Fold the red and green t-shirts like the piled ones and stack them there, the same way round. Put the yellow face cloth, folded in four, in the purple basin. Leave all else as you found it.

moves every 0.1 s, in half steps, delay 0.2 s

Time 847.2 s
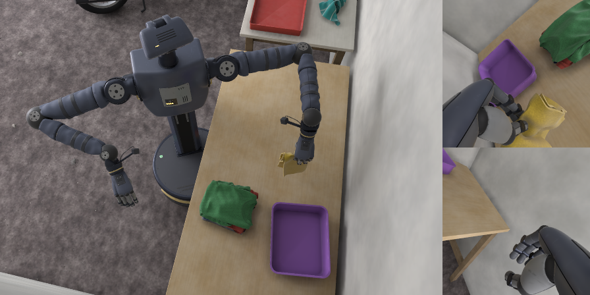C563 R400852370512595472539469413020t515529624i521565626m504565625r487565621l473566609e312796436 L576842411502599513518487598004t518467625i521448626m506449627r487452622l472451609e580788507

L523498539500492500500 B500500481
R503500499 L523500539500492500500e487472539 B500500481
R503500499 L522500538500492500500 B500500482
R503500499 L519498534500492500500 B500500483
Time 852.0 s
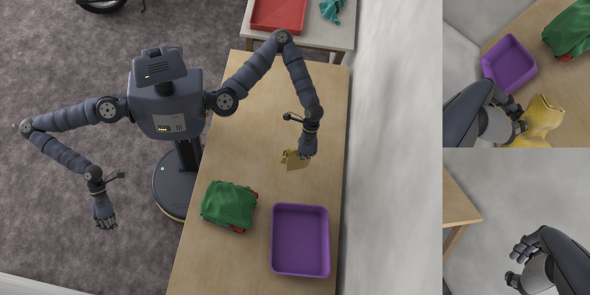C563 R383852345508595470526469408020t515529624i521565626m504565625r487565621l473566609e306799425 L579842417502599514514486598004t517467625i521448626m506449627r487452622l472451609e555762501

hold
hold
hold
hold
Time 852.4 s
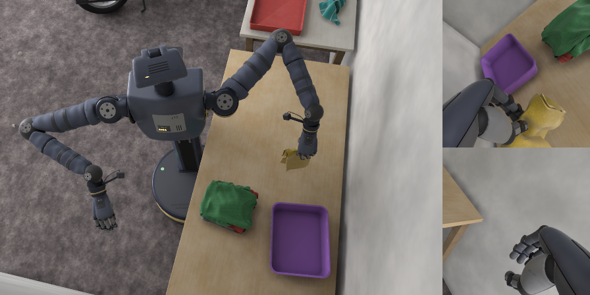C563 R383852345508595470526469408020t515529624i521565626m504565625r487565621l473566609e306799425 L579842417502599514514486598004t517467625i521448626m506449627r487452622l472451609e555762501

hold
hold
hold
hold
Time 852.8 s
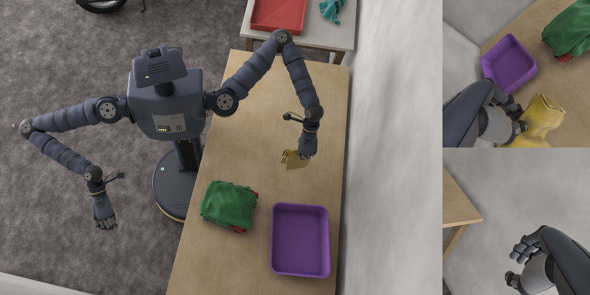C563 R383852345508595470526469408020t515529624i521565626m504565625r487565621l473566609e306799425 L579842417502599514514486598004t517467625i521448626m506449627r487452622l472451609e555762501

L500500493
L501500482
L501500470
L502500462503498499500
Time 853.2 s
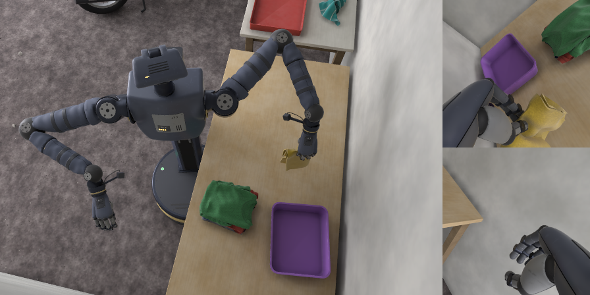C563 R383852345508595470526469408020t515529624i521565626m504565625r487565621l473566609e306799425 L579842416502599514514486598004t517467625i521448626m506449627r487452622l472451609e555762500

L502500453
L503500448503498499500
L501500447503498499500
L501500447503498499500
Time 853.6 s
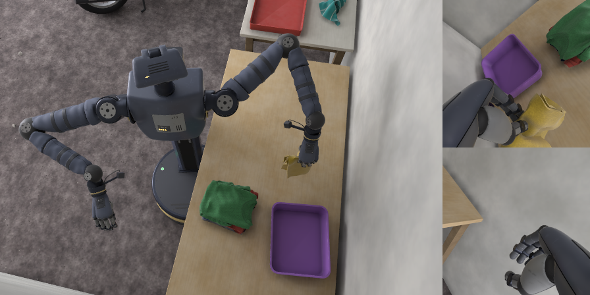C563 R383852345508595470526469408020t515529624i521565626m504565625r487565621l473566609e306799425 L579842407502599515513485598004t517467625i521448626m506449627r487452622l472451609e560762494

L501498447503498499500
L499500446505500499500
L499500446505500499500
L499500446
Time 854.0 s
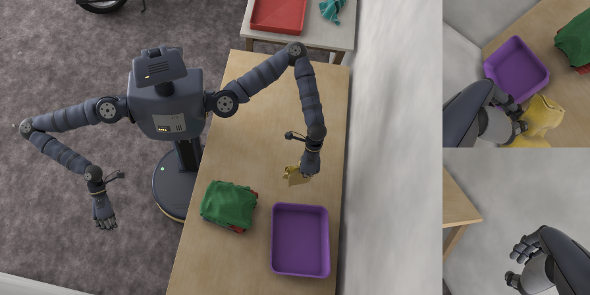C563 R383852345508595470526469408020t515529624i521565626m504565625r487565621l473566609e306799425 L579842395502598518512482598004t517467625i521448626m506449627r487452622l472451609e567762484

L499500446504498498500
L498500448505498499500
L497500450505500499500
L496500447505500499500
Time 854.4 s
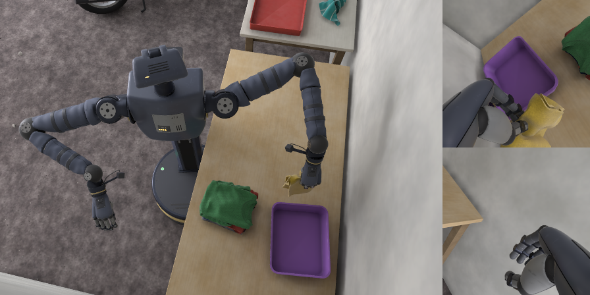C563 R383852345508595470526469408020t515529624i521565626m504565625r487565621l473566609e306799425 L579842385503598521511479597004t517467625i521448626m505449627r487452622l472451609e573765473

L496502444505500499500
L497506442505500499500
L497510442507500500500
L494514443507500500500
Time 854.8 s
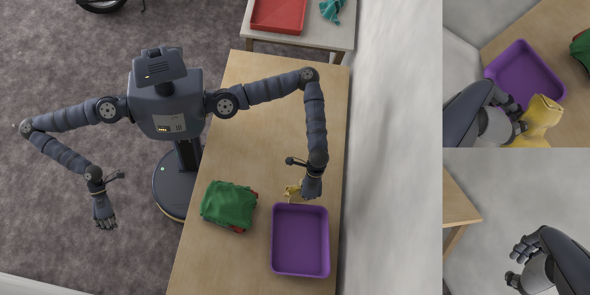C563 R383852345508595470526469408020t515529624i521565626m504565625r487565621l473566609e306799425 L578843372503597526511474596004t517467625i521448626m505449627r487452622l472451609e578772461

L495516446507500500500
L494518450508500498500
L495520458506500497500
L496526467506500497500
